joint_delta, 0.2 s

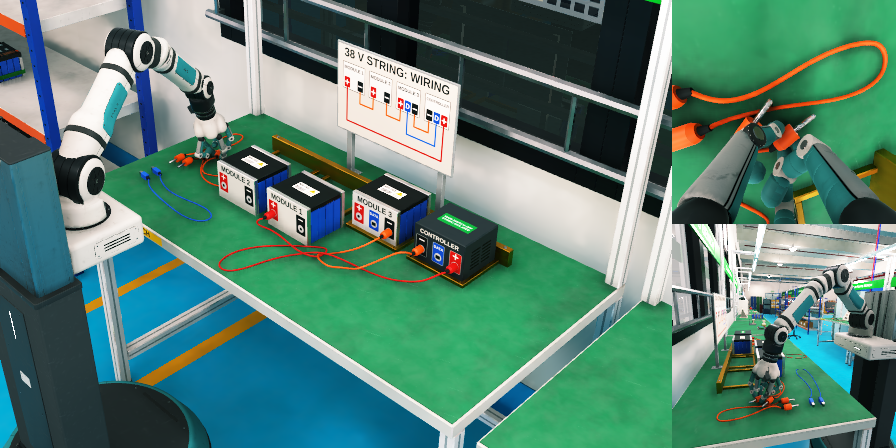R joints -24 49 83 -5 34 90, 687 271 20, 25 6 -97, 46 -89 6, 19, tips 0 -13 150, -18 8 94, 9 17 145, -12 18 148, -26 -8 108. Torso joints 632. Base. Camera -843 -1760 1394, 60 59 -54, 71 -71 1

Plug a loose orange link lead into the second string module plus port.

R499456531496513526485t500517491i501500500m493484491r502493497l499500500 B500500500
